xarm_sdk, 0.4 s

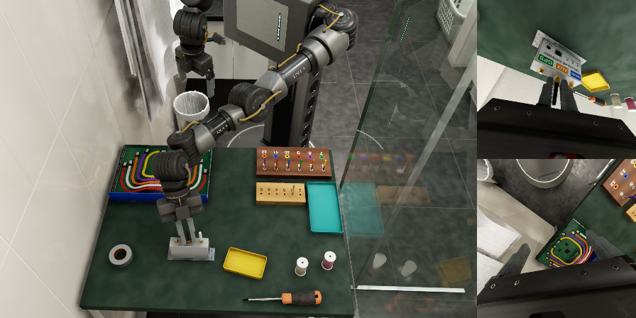R 456 12 236, 0 0 -100, 0 100 0, 110. L 798 303 91, 27 45 -85, -86 51 0, 15. Camera 1111 763 1077, -47 -42 -77, -66 75 0
right.set_servo_cartesian([456.2, 12.1, 235.7, -180.0, 0.0, -180.0])
right.set_gripper_position(850)
left.set_servo_cartesian([798.1, 303.4, 91.1, -179.9, 31.5, -120.6])
left.set_gripper_position(117)

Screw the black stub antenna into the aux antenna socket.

right.set_servo_cartesian([456.1, 11.9, 235.6, -180.0, 0.0, -180.0])
left.set_servo_cartesian([797.3, 305.1, 91.5, -180.1, 31.3, -143.0])
left.set_gripper_position(1)
